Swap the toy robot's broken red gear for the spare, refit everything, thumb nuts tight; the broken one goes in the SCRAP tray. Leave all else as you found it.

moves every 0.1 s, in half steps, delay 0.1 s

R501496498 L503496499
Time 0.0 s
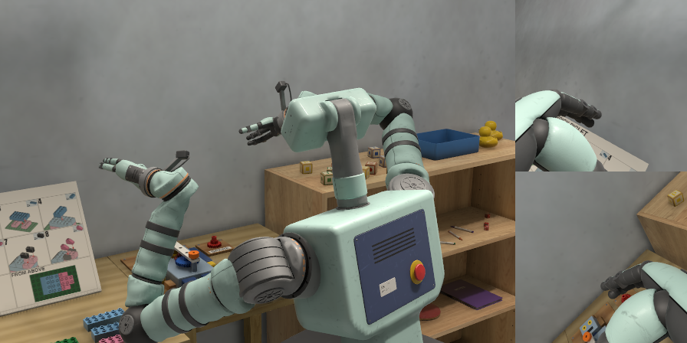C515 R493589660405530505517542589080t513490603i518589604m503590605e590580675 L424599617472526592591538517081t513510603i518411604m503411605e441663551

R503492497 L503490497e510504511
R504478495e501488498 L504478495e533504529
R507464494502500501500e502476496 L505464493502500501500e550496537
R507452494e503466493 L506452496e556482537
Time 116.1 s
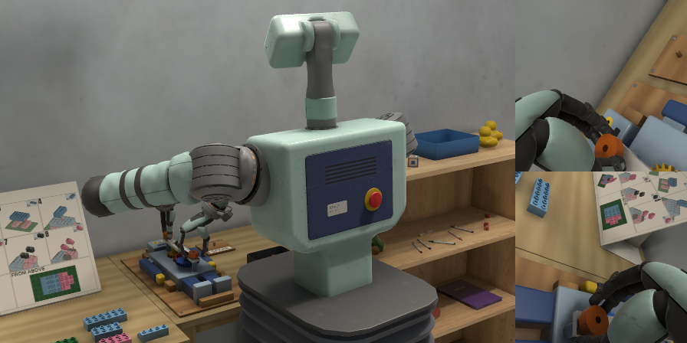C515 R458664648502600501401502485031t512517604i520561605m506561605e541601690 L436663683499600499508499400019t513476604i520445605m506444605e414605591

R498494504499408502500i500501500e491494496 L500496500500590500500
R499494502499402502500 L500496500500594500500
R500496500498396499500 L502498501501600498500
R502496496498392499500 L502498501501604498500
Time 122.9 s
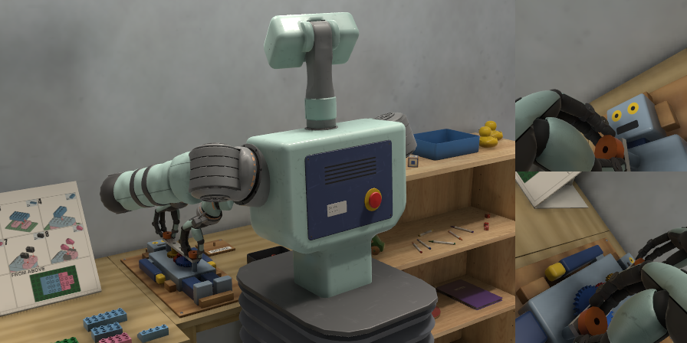C515 R457664648500600500422500562031t513517605i520561605m506561605e532605683 L436664684500600500577500436020t514477604i520445606m505444605e421608600

R503498499500400500500 L501496498500602500500t500482495i499511497m500509497
R503498499500396500500 L502498496500606500500t500480493m500510496
R503498499498402499500 L502498496501600498500
R502496501497410501500e498446510 L501498498501590498500
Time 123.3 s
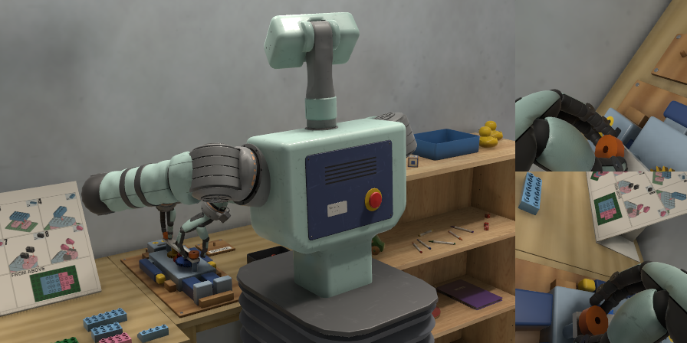C515 R458664648501600501400501493031t513517605i520561605m506561605e539598689 L436664683499600499512499401019t514477604i521446605m505444605e414604591

R501494503497416501500 L500496500500584500500t499481494
R498494504499418502500e496518494 L500496500500584500500
R499496502499416502500 L500496500501584498500
R503498499498410499500 L502496501501590498500
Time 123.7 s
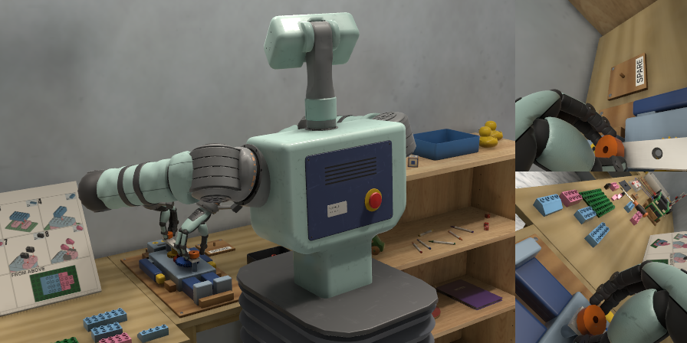C515 R457664648500600501424501435031t513517605i520561605m506561605e538599688 L436664683499600499450499413019t515477604i521446605m505444605e416606594

R503496497498402499500t500502500i500499500m500499500 L502496501501598498500t499482494i498509497m500509497
R503496497497420501500t500506500i500494500m500493500 L504496500501580498500t499492498i499504499m500504499
R503496497499452502500i500490500m500490500 L504496500500550500500t499500500i500499500m500499500
R503496499502480501500t500505500i500495500m500495500 Lt500501500
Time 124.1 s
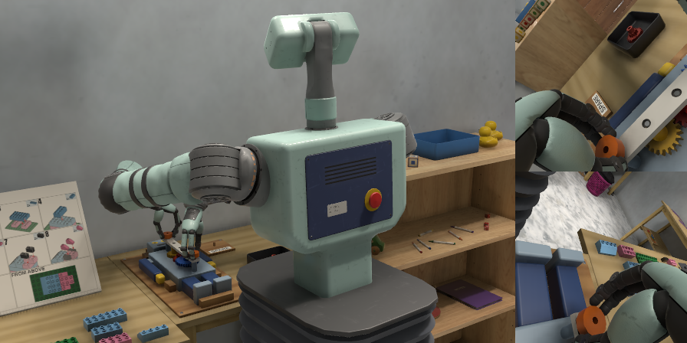C515 R457664648500600499476499403026t513520605i520559605m506558605e530605681 L436664683500600500409501458020t515478604i521446606m505444605e425608606

R503498499503500499500t500500499i500495500m500497500 L504496500500502500500t499501500i500498500m500498500
R503498499501518498500t500506498i499498499m499497498 L504496500500484500500t499502500i500498500m500497500
R503498499500532500500t501514496i499494498m499493497 L503496499500468500500t499503500i500496500m500496500
R504498500502558501500t501519495i498493498m499492497e536486533 L503496499499442502500t498504500i500494500m500496500
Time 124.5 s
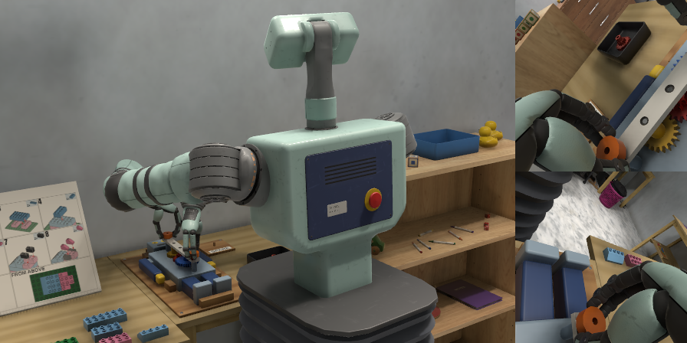C515 R457664648501600500472500404022t513520604i520554605m505555605e532605682 L436663684500600500411500455026t515481605i521444606m505441605e423608603

R504498502502586501500t501515496i499494498 L503498499499416502500i499495500
R502498501500592500500t501516496i499493498 L502496496500410500500t499501500
R503496499499586502500t501517495i499492497m500491496 L502498496501418498500t499500500
R504498500499580502500t502520494i498491497m500489496 L503498499501422498500
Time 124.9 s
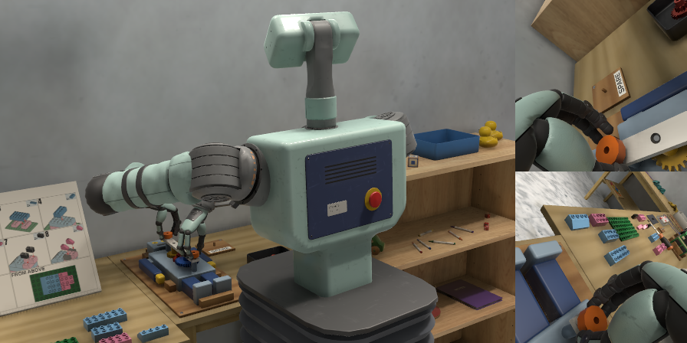C515 R457664648501600501422501437019t513522604i520554605m505555605e538594689 L436663683499600499452499413033t513484605i520439606m505438605e415604593

R505498498498578499500e505494504 L503498499500420500500
R504498500500584500500 L504498500500418500500
R502496501502594501500 L504494502502412501500
R503496499501600503500 L503494499502402501500e518512529
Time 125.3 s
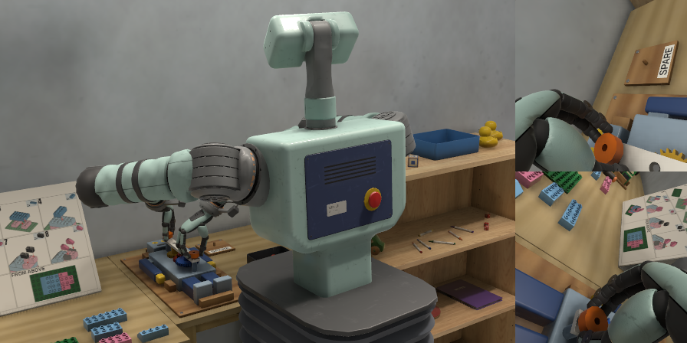C515 R457664648501600500400501494019t512523604i520554605m506555605e538597689 L436664683501600499510499401033t513483605i520438606m505438605e415602593

R503498499501604503500 L502496501502398501500
R503498499500606500500t502518495m499489496 L502496501499398502500t500498500i500502500m500501500
R503496499500584500500t501509498i500496499m500495498e452512455 L503496499499416502500t500494500i500506500m500507500
R503496499503550499500t500500499i500501500m501500500 L503496499499448502500m500511500
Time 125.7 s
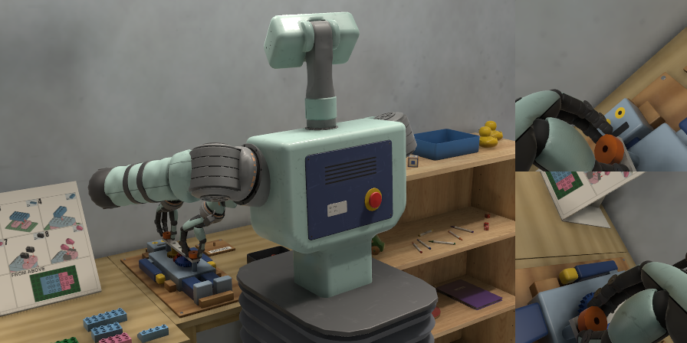C515 R457664648500600499424500565019t512523604i520554605m505555605e529603681 L436664683501600500575499434031t513483605i520439606m505439605e421605602

R503496499503524499500t500499500m500501500 L503496499499478502500t500494500i500506500m500506500
R503496499501504498500t500499500i500502500m500502500 L503496499499498502500t500495500i500506500m500501500
R503498499500484500500t501499500i500502500m500502500 L503498499499514502500t500495499i499503499m500504498
R503498499500468500500t501498500i500504500m500503500 L503498499500530500500t501488497i499505498m500508497
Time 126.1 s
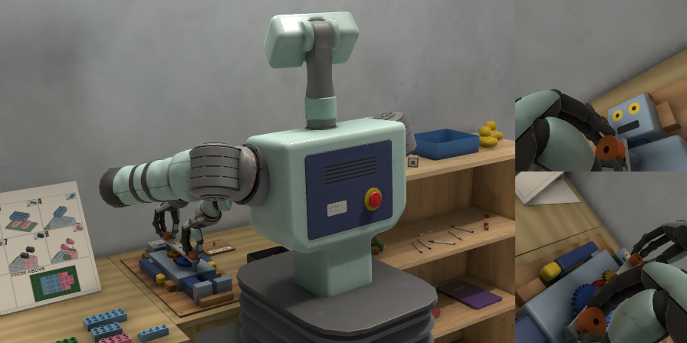C515 R457664648500600500433500574024t511520604i520556605m506557606e528603680 L436663684500600500583500444022t513478605i520445606m505443606e422605604

R504498500500444500500t501496500i500505500m500505500 L503498499498554499500t501485495i499506497m500509496
R503498499500418500500 L503498499498582499500t500485495i499507498e468486458
R503496499500402500500t500498500 L501498498500598500500
R504498500500396500500e535464535 L502498496501602498500t500483495i499507498m500509497
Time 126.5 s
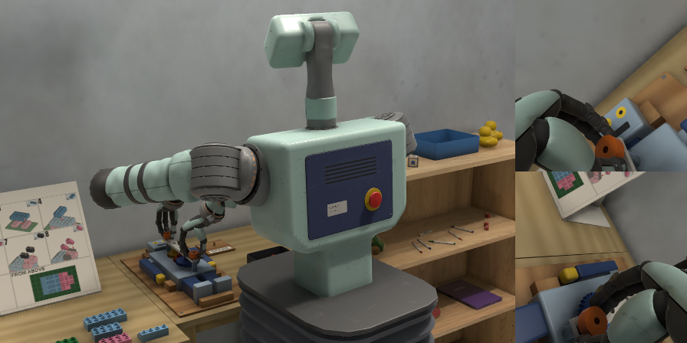C515 R457664648501600500406501534032t512517604i520561605m506562606e536601687 L436664684500600499547499412020t514477604i520446605m505445605e416603595

R504498500498400499500 L502498496501596498500t500481494i499508498m500510497
R502496501498412499500 L501496498501584498500i499509497m499511496
R499494502499420502500 L500496500500578500500
R499494502499422502500e500520496 L500496500500578500500
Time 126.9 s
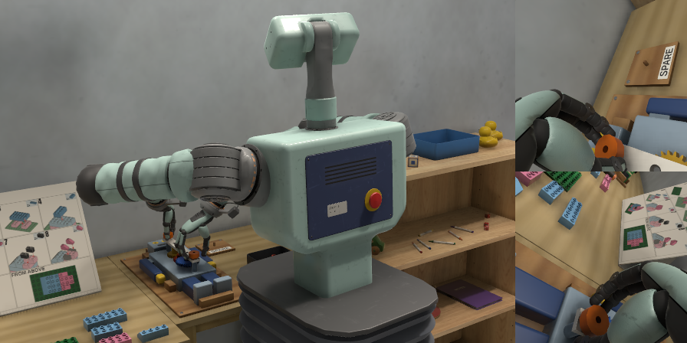C515 R458664648501600501407502464032t512516604i520561605m506562606e537591690 L436664683500600499480499402019t514477604i520446605m505445605e414600593

R499496502498420499500 L500496500501580498500
R503496499498412499500 L502496501501586498500
R503496497497404501500t500501500 L502496501501594498500
R503496497497412501500t500506500i500496500m500494499 L504496500501586498500t499489497i499505499m500505498
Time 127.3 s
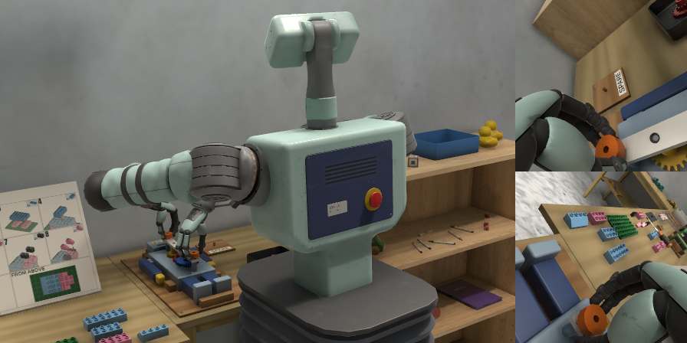C515 R457664648501600501447501415032t512516604i520561605m506562606e534603685 L436664683499600500426499432019t515477604i520446605m504446605e420607600

R503498497499442502500t500511500i500490500m500489499 L504496500501558498500t499499500i500501500m500501500
R503498499502472501500t500504499i500499500m500498499 L504496500500528500500t499501500i500499500m500499500
R503496499502494501500t501510497i499497499m499497498 L506496501500506500500t499501500i500499500m500498500
R503498499500512500500t501516495i499495498m499494497 L505496498500488500500t499501500i500498500m500497500
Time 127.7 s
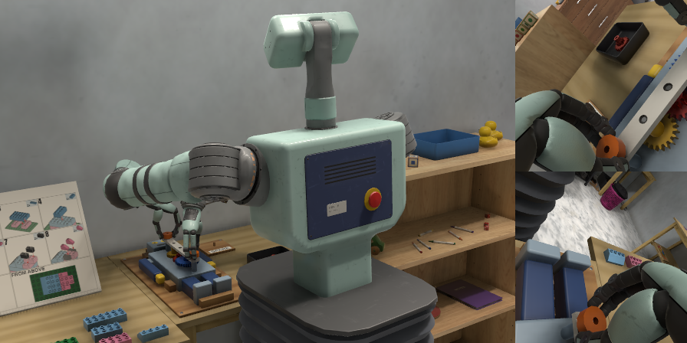C515 R457664648500600500482500402023t513521605i520557605m506557605e529605680 L436664683500600501407500463022t516479605i521445605m504445606e426607607

R503498499500528500500t501518494i499492498m499492497 L503496497499472502500t499502500i500497500m500497500
R503496499500550500500t502518495i499492498m500491498 L503496499497450501500t498504500i500495500m500495500
R503496499503578499500m500491497 L503498499500420500500e457484447
R503496499502592501500i499492498 L502498496500406500500t498502500i500497500m501497500
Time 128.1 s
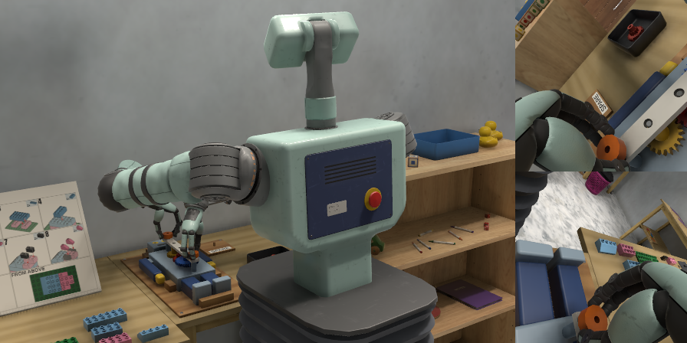C515 R457664648501600500453500412020t513524604i520556605m505557604e536602686 L436664684499600499422499437029t514482605i521441605m505441605e419605598

R503498499499588502500m500490497 L502496496500412500500
R503498499499580502500t501517494 L503496499503420499500
R505498498498580499500e502480505 L505498498503420499500i499499500e492482492
R505498498498584499500 L503498497500416500500e501512498
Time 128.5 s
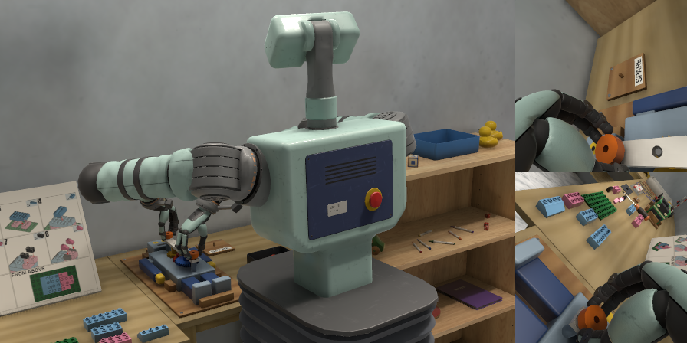C515 R457664648501600501409501458020t513524604i521556605m506557605e538592690 L436664683500600499477499403032t513483605i521439605m505439606e414598593

R503498499500590500500 L502496501500410500500
R502498501502598501500 L502494501502402501500
R502496501502604501500 L502494501502394501500
R500496500502606501500 L502496501501392503500
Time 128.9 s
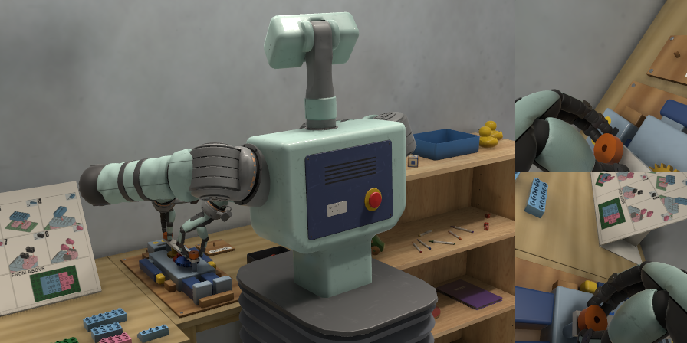C515 R457664648501600499404501527020t512524604i521556605m506557605e535601686 L436664683501600500546499411033t513483605i520438605m505439606e417603597

R500498500502592501500t501511497i499495499m500494498 L502496501499406502500t500494500i500504500m500505500
R502496501502562501500t500502500i500499500m500499500 L502496501499438502500i500510500m500506500
R502496501503532499500t500499500i500501500m500501500 L501496498499468502500t500494500
R503496499501508498500t500499500i500502500m500502500 L501496498499492502500t500494500i500505500m500501500
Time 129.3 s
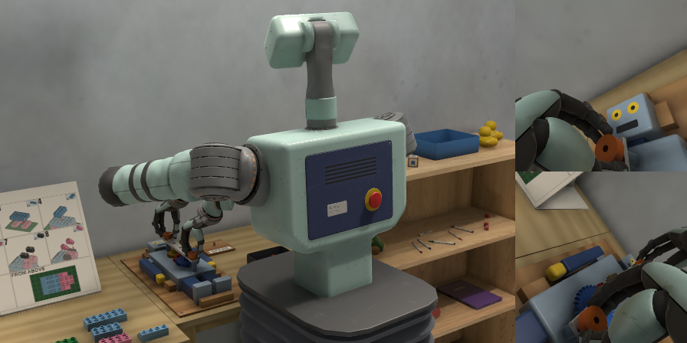C515 R457664648499600500433500574022t511522604i521556605m506557605e527604679 L436664684501600501587500451024t513479605i520444606m506442606e424605606

R503496499500492500500t501499500i500503500m500502500 L503498499499510502500t500493498i500502499m500503499
R503498499500476500500t501499500i500503500m500503500 L503498499499526502500t501486496i499505498m500506497e488492488
R503498499500460500500t501497500i500503500m500503500 L503498499498542499500t502479493i499509497m499510496
R503498499500444500500t500498500i500501500m500502500 L503496499498560499500t501482494
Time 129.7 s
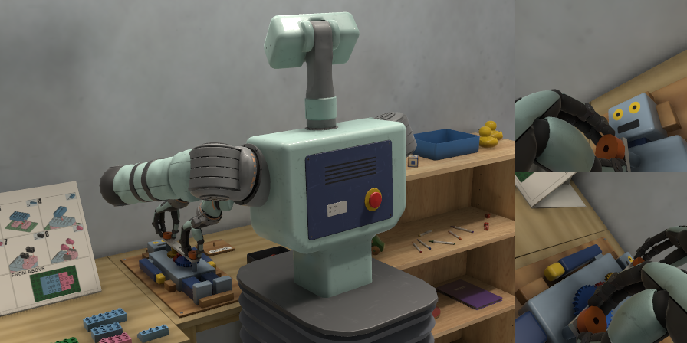C515 R457664648500600500426500567026t512521604i521559605m506560605e530604682 L436664683500600500581500441021t513477605i520444605m506444605e421604603

R502498501500434500500t500497500i500501500e534486532 L503496499500572500500t501487496i499507498m500506498
R504496502500432500500i499501500 L503496499500576500500t501486496i499508498m500506498
R504496500500430500500 L503496499500576500500
R504498500500430500500i499501500 L503496499501576498500t501487496i499507498
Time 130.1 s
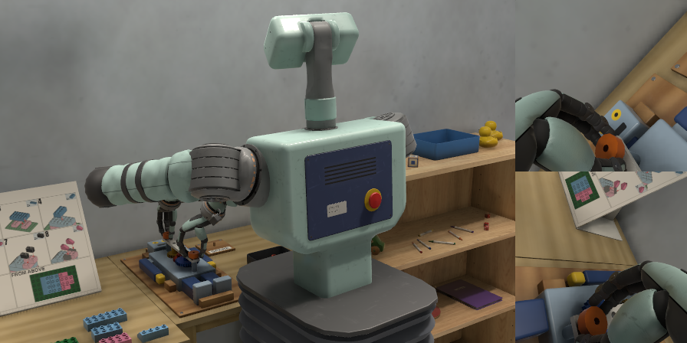C515 R457664648500600500403500524030t512518604i521560605m506561605e537600688 L436664683500600499539499408020t513477604i520444605m505444605e415602594

R503496499500438500500t501504500i500496500m500496500 L503496499501568498500e490482487
R502494501499456502500t501510500i500490500m500490500 L503496499502548501500
R502496501497474501500t501504500i500499500m499498500 L503496499502528501500
Rt501510498i499497499m499496498 L503496499500514500500t500486496m500505498
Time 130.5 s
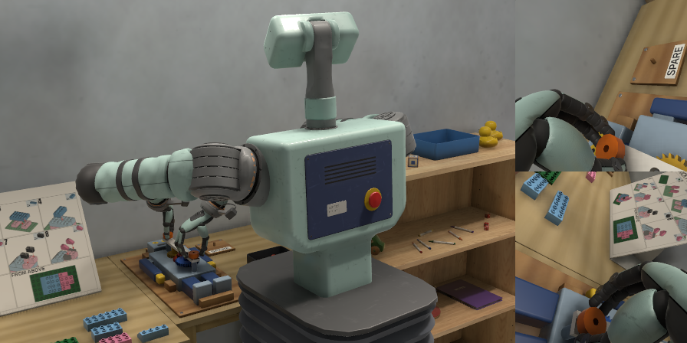C515 R457664648500600500401500484022t513521605i520556605m506556606e539596690 L436664683500600500496500400020t513477604i520444605m505445605e413599592

Rt501517495i499495498m499494497
Rt501519494i499493498m500492497
Rt501519494i499491498m500491497
Rt500518494
R503496499500504500500m500490497 L504496500500502500500
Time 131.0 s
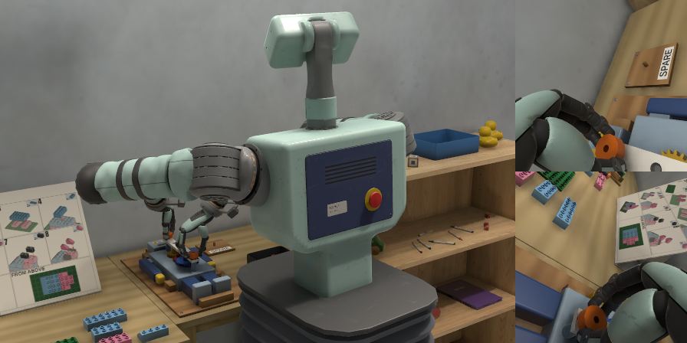C515 R457664648500600500402500481019t514524604i520556605m505556605e539596690 L436664683500600500493500400020t513477604i520444605m505444605e414599592

R503498499500510500500 L504496500500510500500
R503498499500524500500 L504496500500524500500
R503498499500538500500 L504496500500538500500
R502498501500548500500 L503496499500548500500
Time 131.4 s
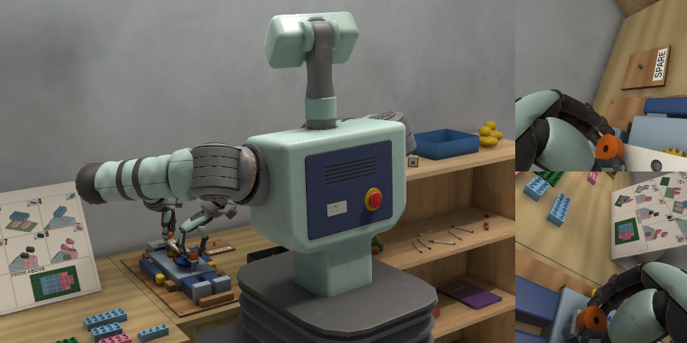C515 R457664648500600500400500494019t512524604i520555605m506556605e539598689 L436664683500600500480500402020t513477604i520444605m505444605e414599592

R502498501502556501500 L503496499500556500500
R503498499502560501500e476514481 L504496500500560500500
R503498499500560500500 L504496500500560500500
R502498501500558500500 L503496499500558500500t501484495i499509497m500506498
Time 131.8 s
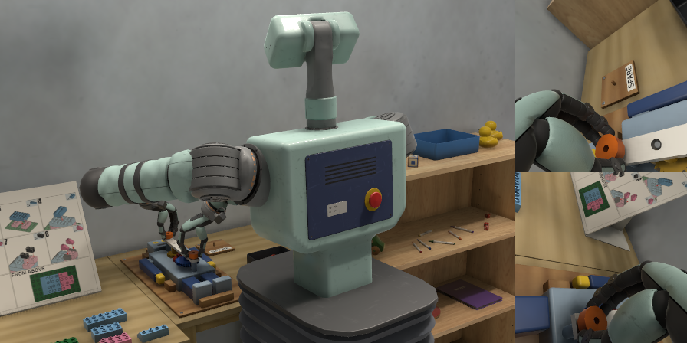C515 R457664648500600500407500536019t511523604i520554605m506556605e534602685 L436664683501600500442500419020t513477604i520444605m505444605e417605596

R504498502500558500500 L504496500501558503500t500482494m500507497
R504498502500560500500t504519494 L504496500501560503500t499487496i499508498m500505498
R504498500500556500500 L504496500500556500500t499486496
R504496500502546501500e471496472 L505496498500544500500t499484495i499509497m500506498
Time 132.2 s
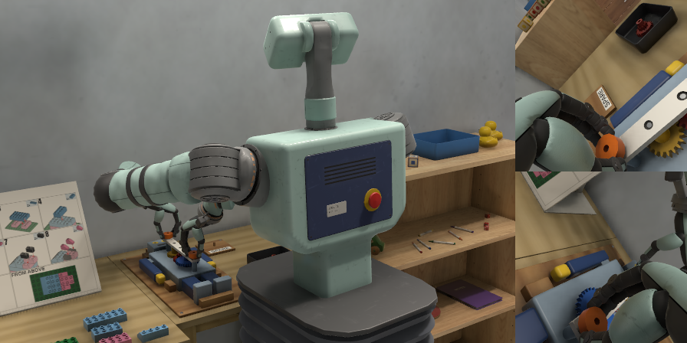C515 R457664648500600499431501572019t510523604i520554605m506556605e528604679 L436664684501600500412501452020t514477604i520444605m505445605e424607605

R504496500502532501500t506519494 L505496498499530502500t499482494i499511497m501507498
R504498500500516500500 L505496498499516502500t498481494
hold
Rt508519494
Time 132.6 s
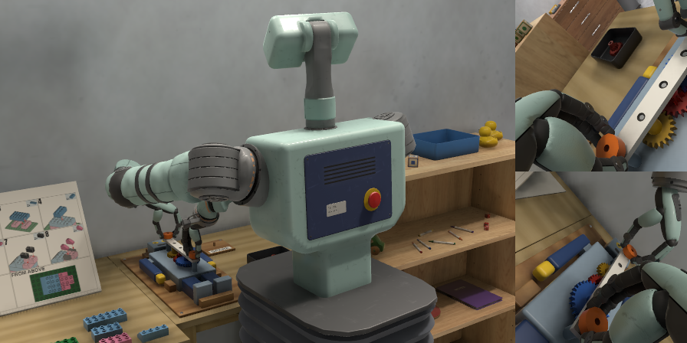C515 R457664648500600500446500584019t509523604i520554605m507557605e525603676 L436664684501600500405501469020t515477604i520444605m505445605e428607609

hold
R503496499
hold
Rt509520494m498489496
